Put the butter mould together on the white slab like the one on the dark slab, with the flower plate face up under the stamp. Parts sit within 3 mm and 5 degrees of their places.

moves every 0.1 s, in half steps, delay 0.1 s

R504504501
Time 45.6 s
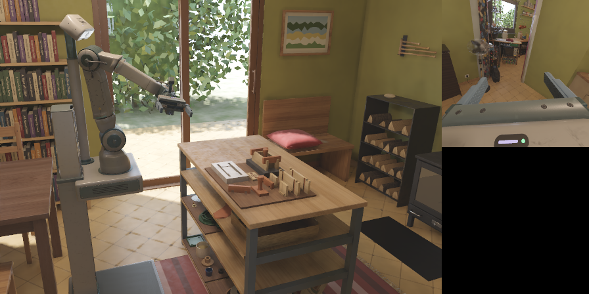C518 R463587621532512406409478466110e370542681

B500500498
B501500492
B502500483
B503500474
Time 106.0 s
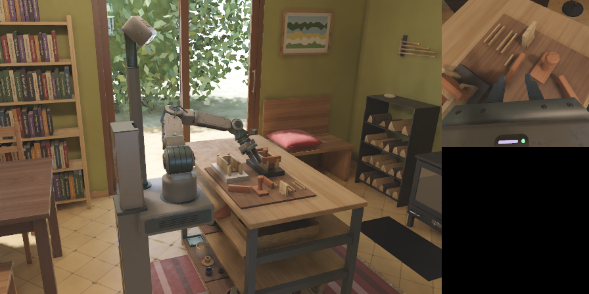C518 R559682722553578467449499414038e452616711

R558502441495536497500
R558502439495536497500
R561502436495538497500
R565506434495538497500
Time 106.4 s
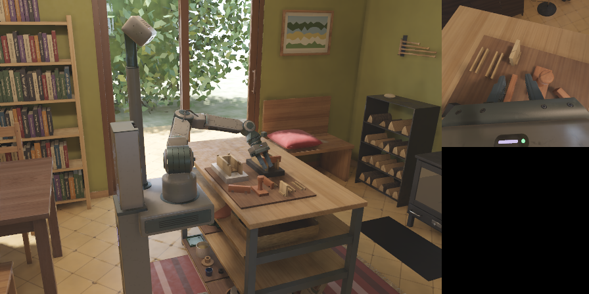C518 R570682709544576452427498431038e465623714

R565508432495538497500
R560516439498532498500
R551524450498528498500
R535532466498520498500
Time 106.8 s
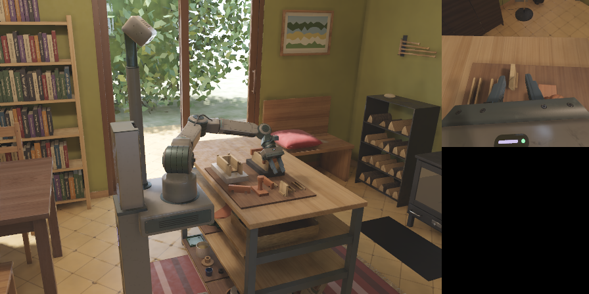C518 R583683695531573439412498453038e483629713

R520534483498514498500
R509524495
R506512501500502500500
R505504503
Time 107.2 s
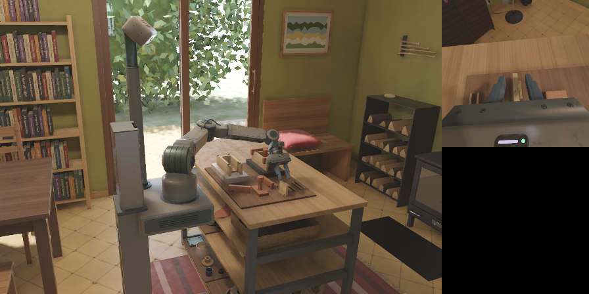C518 R587689690524572435407498463038e491634712

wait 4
R505502503
hold
hold
R505514503
R505526503
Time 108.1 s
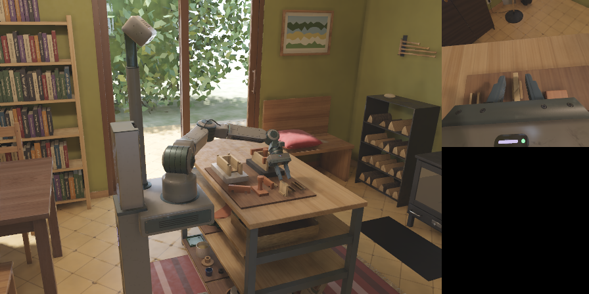C518 R587689690524572435407498463038e491634712

R505536503
R503538504
R503536504
R502530502
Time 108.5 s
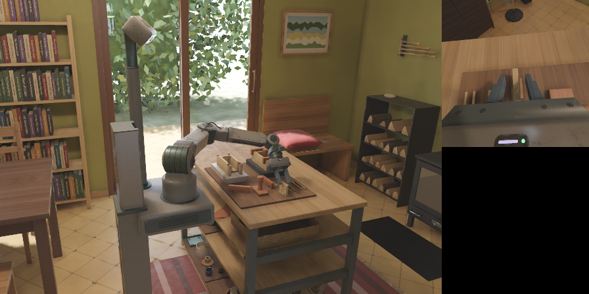C518 R587696690524572435407498463038e492637712

R504520501
R505512503
hold
hold
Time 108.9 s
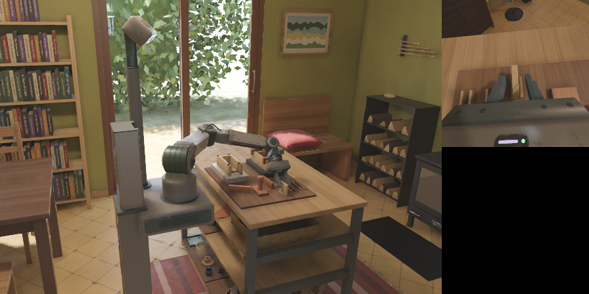C518 R587699690524572435407498463038e492640712

R504504501500500500462
hold
hold
hold
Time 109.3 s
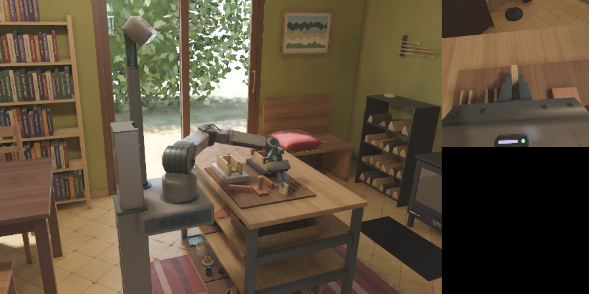C518 R587699690524572435407498463011e492640712

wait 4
R502486502
R503470504
R495456509500490500500e445450512
R486452516500480500500e425444515
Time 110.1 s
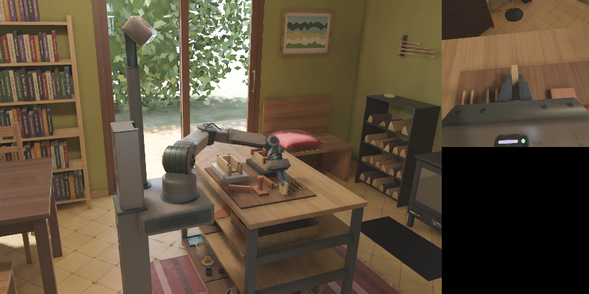C518 R587695690525572436407498463011e490636712

R470454531500472500500e399442515
R459460540498466500500e384442511
R452472546498462500500
R452478546500462500500
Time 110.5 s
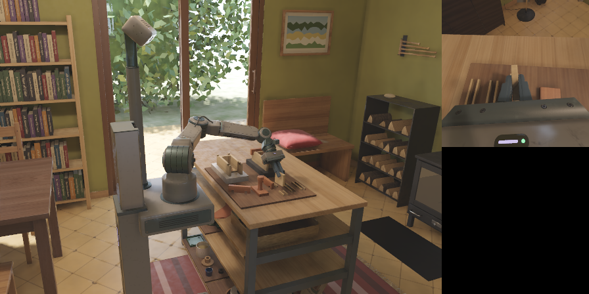C518 R582686696536572441416498447011e479629714

R452484546500464500500
R454486545500464500500
R454486545500464500500
R456486543500464500500
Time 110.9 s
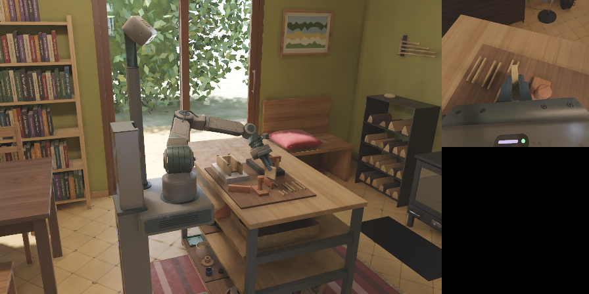C518 R571682705550573453433498426011e461622714

R456486543500464500500
R458488543500462500500
R456488543500462500500
R456488543500464500500
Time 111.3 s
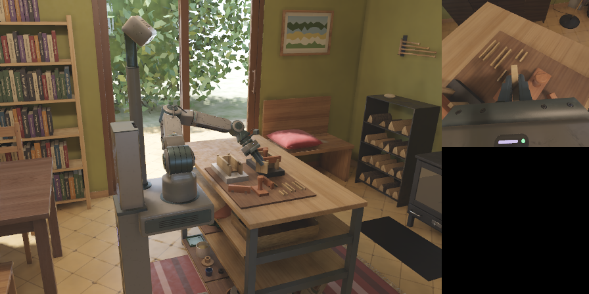C518 R561678714561573468455499411011e447614710

R456486543500464500500
R456488543500462500500
R454488543500462500500
R452486544500464500500e441434444
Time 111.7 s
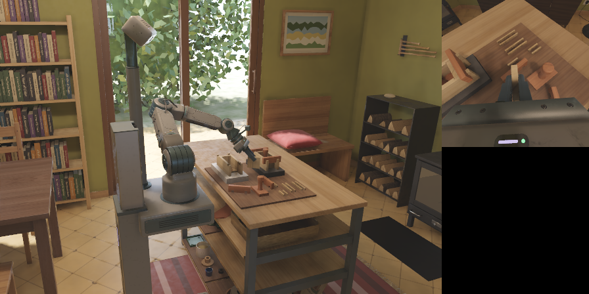C518 R551675723567573486481499402011e437604704

R448486546500464500500e447434441
R448486546500462502500e449438441
R445488549500462502500e449448443
R443492551500464500500e448460447
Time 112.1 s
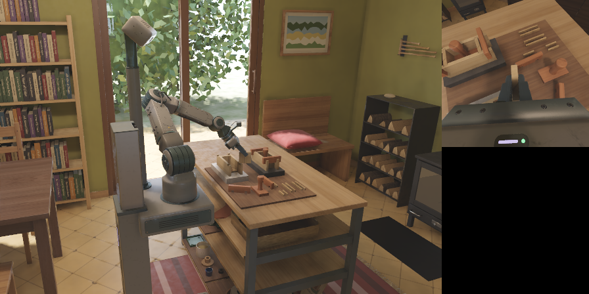C518 R540671732568573505508499400011e432592695

R448504546500470500500
R457514539500474500500
R474524526500480500500
R486526514500486500500
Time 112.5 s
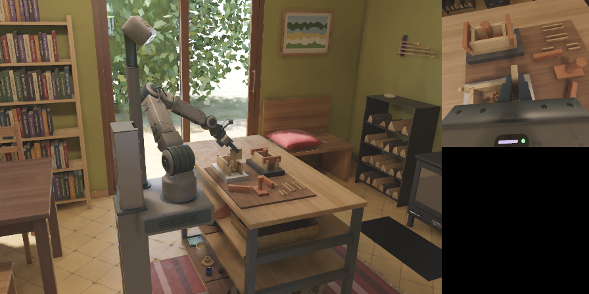C518 R529670742565573521531499405011e430585690

R497520507
hold
hold
hold
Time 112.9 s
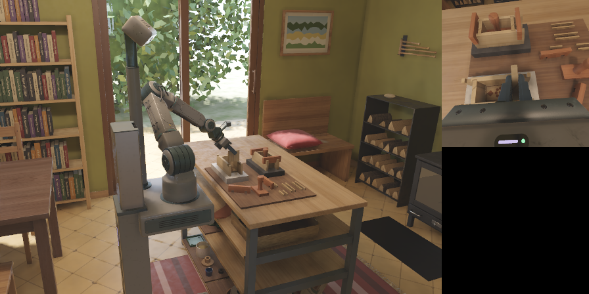C518 R526674743564573525536500407011e431583690

hold
hold
R502504498
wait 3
R504506501
R504510501498498500500
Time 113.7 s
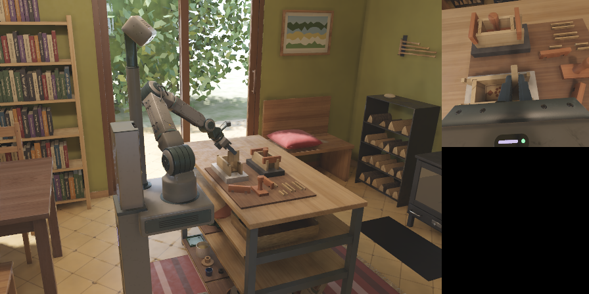C518 R526674743564573525536500407011e431583689

R504512501
R504512501
R504512499
R504512499
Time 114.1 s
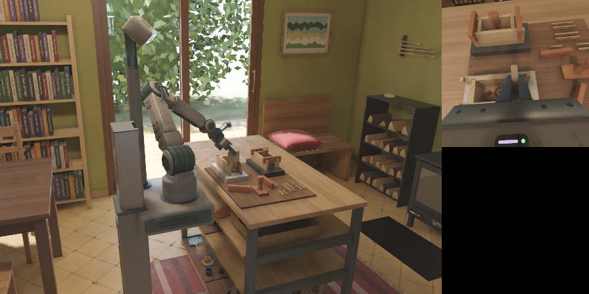C518 R527675743564573525537499407011e432583690

R504510499
R502512502
R502514500
R504516499
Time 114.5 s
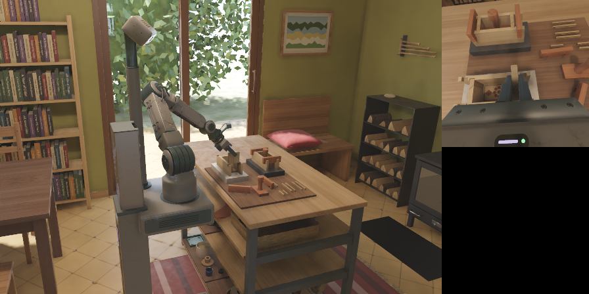C518 R527676743564573525537499407011e433584691

R504516499
R502516502
R502516500
R502516502
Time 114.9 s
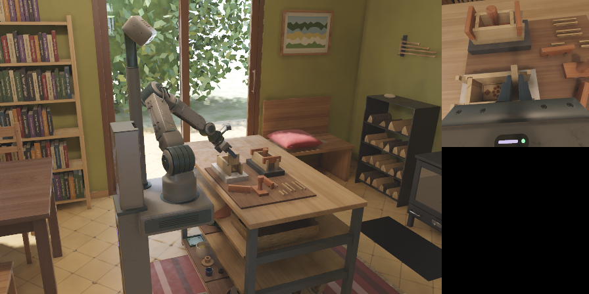C518 R527679743564573525537499407011e433584692

R504514499
R504514501
R502516500
R502516500
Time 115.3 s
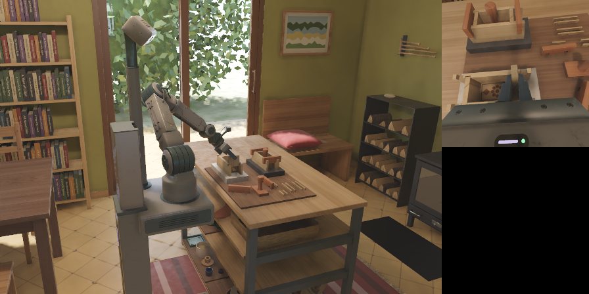C518 R527681743564573525537499407011e434585693

R502516500
R504516499
R504516501
R504516501
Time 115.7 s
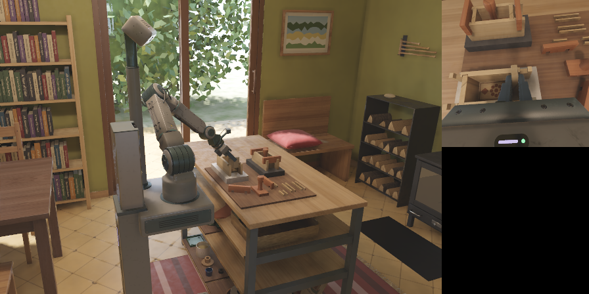C518 R527684743564573525537499407011e435586693

R502516500
R502516500
R502514500
R504514501
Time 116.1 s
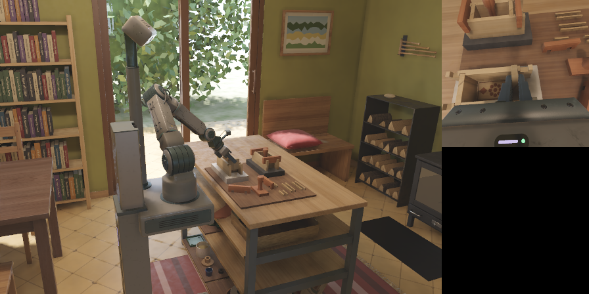C518 R526686743564573525537499407011e435587695

R504516499
R502516500
R502516500
R502514500
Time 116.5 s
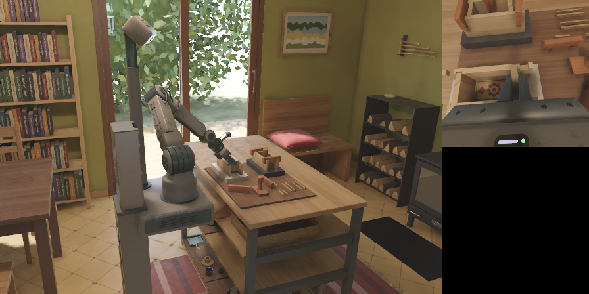C518 R527689743564573525537499407011e436588695

R504514499
R502514500
R502512500
hold
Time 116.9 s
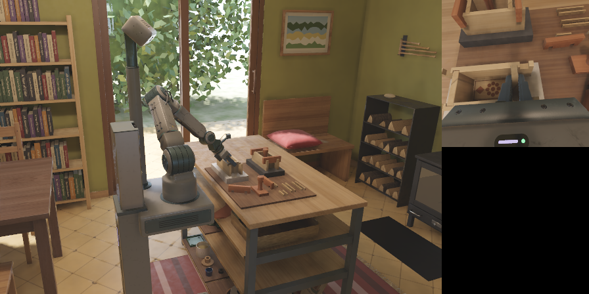C518 R526691743564573525537499407011e437589696

hold
R504506501500500500510
hold
hold
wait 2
